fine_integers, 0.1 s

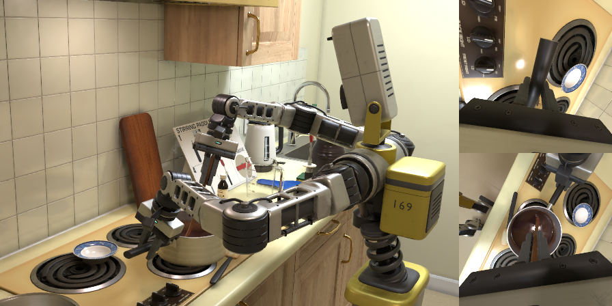R 430 202 236, 6 32 -95, 68 68 27, 9. L 465 402 93, 41 4 -91, 91 2 41, 23. Base. Camera -375 1341 673, 52 -81 -25, -83 -55 4
42965,20216,23583,-11260,-28202,-5007,869,46532,40225,9250,19720,20261,4709,2291,0,0,0

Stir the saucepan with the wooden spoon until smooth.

45917,18673,23459,-11611,-28625,-5022,0,46566,40222,9235,19663,20297,4706,1730,-7,2,-1
